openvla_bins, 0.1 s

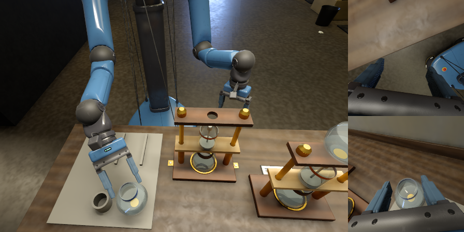R -134 190 496, 44 89 -5, -85 40 -34, 66. L 254 -28 791, 4 74 67, -80 -38 46, 94. Base. Camera 648, -2 -68 -74

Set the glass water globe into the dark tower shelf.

129 133 130 128 128 128 178 128 128 128 128 128 128 255 128 128 128
